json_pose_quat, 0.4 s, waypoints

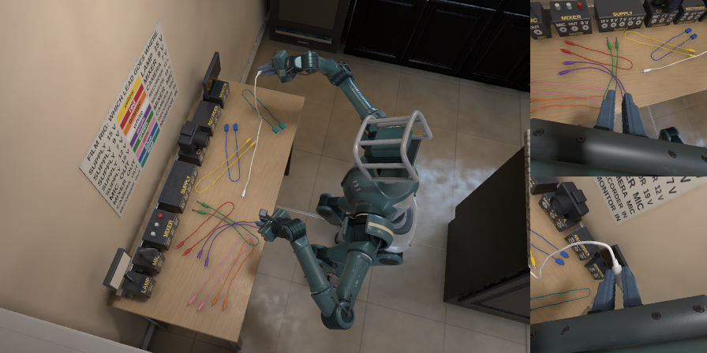R 568 -270 1214, 85 -4 -53, 50 -24 83, 12. L 429 274 1055, 59 -28 -76, -43 -90 0, 12. Base. Camera 306 778 2429, 10 -44 -89, -97 -25 2
{"right": {"position": [0.568, -0.270, 1.214], "rotation": [0.313, 0.695, 0.530, 0.371], "gripper": 0.012}, "left": {"position": [0.429, 0.274, 1.055], "rotation": [0.075, 0.914, -0.209, 0.339], "gripper": 0.012}, "base": [0.000, 0.000, 0.000]}

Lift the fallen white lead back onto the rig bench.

{"right": {"position": [0.555, -0.304, 1.167], "rotation": [0.236, 0.788, 0.462, 0.330], "gripper": 0.000}}
